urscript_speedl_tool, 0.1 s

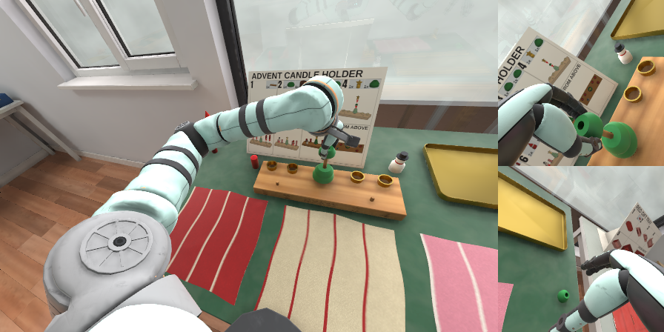R 626 348 19, 0 100 0, 83 0 56, 81, tips 13 -10 103, 18 89 104, 3 90 105. L 153 352 363, -2 100 0, -63 -1 -77, 35, tips 13 -14 105, 17 -62 106, 4 -63 105. Base. Head 42 36. Camera 509, -12 72 69, 99 16 0

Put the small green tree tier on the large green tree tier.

speedl(in_tool([0.000, 0.000, 0.000, 0.00, 0.00, 0.00]), a=5) # right
rq_move(0) # right
set_thumb([0.000, 0.000, 0.000]) # right
set_index([0.000, 0.000, 0.000]) # right
set_middle([0.000, 0.000, 0.000]) # right
speedl(in_tool([0.000, 0.001, 0.012, 0.00, 0.00, 0.00]), a=5) # left
rq_move(190) # left
set_thumb([0.000, 0.000, 0.000]) # left
set_index([0.000, 0.000, 0.000]) # left
set_middle([0.000, 0.000, 0.000]) # left
set_base([0.000, 0.000, 0.00])
set_head([0.00, 0.00])
